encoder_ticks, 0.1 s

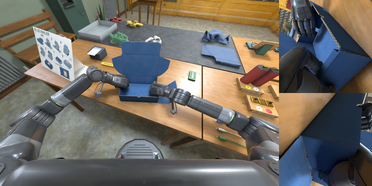R joints 40 49 -63 117 20 -35 -30, 488 -114 33, 82 -6 -57, 5 100 -3, 0, tips 15 39 124, 21 52 126, 3 51 125, -13 50 122, -29 49 109. L joints 47 41 -51 102 78 -59 -61, 485 104 41, 40 -9 -91, 10 99 -5, 10, tips 15 -22 123, 22 -47 124, 5 -47 126, -12 -46 121, -28 -49 110. Torso joints 288. Base. Head 0 53. Camera 85 -2 548, 57 0 -82, 0 -100 0
2498,2609,1326,3382,2277,1655,1711,0,15,39,124,21,52,126,3,51,125,-13,50,122,-29,49,109,2581,2516,1473,3205,2933,1378,1353,10,15,-22,123,22,-47,124,5,-47,126,-12,-46,121,-28,-49,110,288,0,0,2048,2049,2647

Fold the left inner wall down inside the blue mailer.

2491,2609,1328,3379,2268,1665,1713,0,20,69,110,20,36,120,4,48,123,-12,47,121,-29,48,109,2493,2561,1500,3261,2895,1520,1255,0,16,-32,121,20,-38,120,4,-42,123,-12,-46,120,-28,-49,110,288,0,0,2048,2051,2646
